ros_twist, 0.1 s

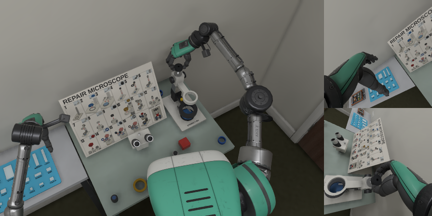R 647 -299 259, -1 0 -100, 44 90 -1, 31, tips 15 24 124, 24 70 126, 6 70 125, -10 42 56, -22 42 51. L 540 296 341, 0 0 -100, -100 0 0, 96, tips 15 12 123, 21 -106 124, 4 -106 125, -13 -107 122, -28 -104 102. Base. Camera -44 184 1229, 47 -27 -84, -48 -88 2

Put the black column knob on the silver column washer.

right_twist: {linear: {x: 0.000, y: 0.000, z: 0.000}, angular: {x: 0.00, y: 0.00, z: 0.00}}
right_gripper: {position: 0.016}
right_thumb: {thumb_x: 0.000, thumb_y: 0.000, thumb_z: 0.000}
right_index: {index_x: 0.000, index_y: 0.000, index_z: 0.000}
right_middle: {middle_x: 0.000, middle_y: 0.000, middle_z: 0.000}
right_ring: {ring_x: 0.000, ring_y: 0.000, ring_z: 0.000}
right_little: {little_x: 0.000, little_y: 0.000, little_z: 0.000}
left_twist: {linear: {x: 0.000, y: 0.000, z: 0.000}, angular: {x: 0.00, y: 0.00, z: 0.00}}
left_gripper: {position: 0.096}
left_thumb: {thumb_x: 0.000, thumb_y: 0.000, thumb_z: 0.000}
left_index: {index_x: 0.000, index_y: 0.000, index_z: 0.000}
left_middle: {middle_x: 0.000, middle_y: 0.000, middle_z: 0.000}
left_ring: {ring_x: 0.000, ring_y: 0.000, ring_z: 0.000}
left_little: {little_x: 0.000, little_y: 0.000, little_z: 0.000}
cmd_vel: {linear: {x: 0.000, y: 0.000}, angular: {z: 0.00}}
